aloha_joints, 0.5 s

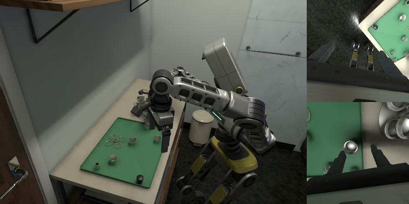R joints 117 89 -114 129 -97 88 65, 340 -369 107, 15 -8 -99, -44 -90 1, 65. L joints 142 14 -134 52 -36 104 -155, 495 176 402, 0 0 -100, 0 -100 0, 110. Torso joints 387. Base. Camera 706 674 869, -30 -80 -52, -94 33 5
[2.484, 0.245, -2.333, 0.909, -0.635, 1.821, -2.711, 1.00, 2.039, 1.556, -1.996, 2.245, -1.698, 1.533, 1.142, 0.59, 0.387, 0.000, 0.000, 0.000]

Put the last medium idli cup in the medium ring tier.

[2.483, 0.245, -2.333, 0.908, -0.635, 1.822, -2.711, 1.00, 1.961, 1.442, -2.035, 2.210, -1.704, 1.424, 1.155, 0.59, 0.387, 0.000, 0.000, 0.000]
